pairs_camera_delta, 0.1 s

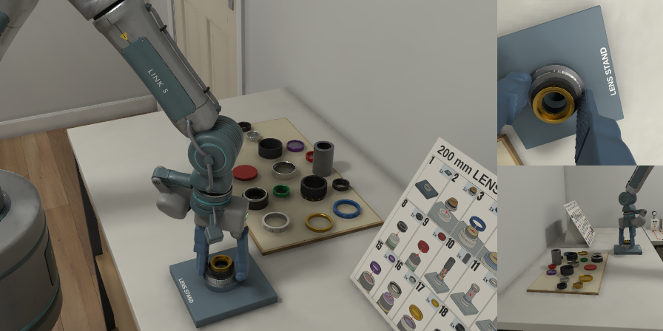R -74 177 1052, -10 84 54, -98 -18 10, 54. Base. Camera 757, 0 -85 -53

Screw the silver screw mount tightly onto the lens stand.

position x=+6 y=-6 z=+11 rotation rx=+0.4 ry=+25.0 rz=+16.0 grip=-13 | base forward=+0 left=+0 turn_left=+0.0
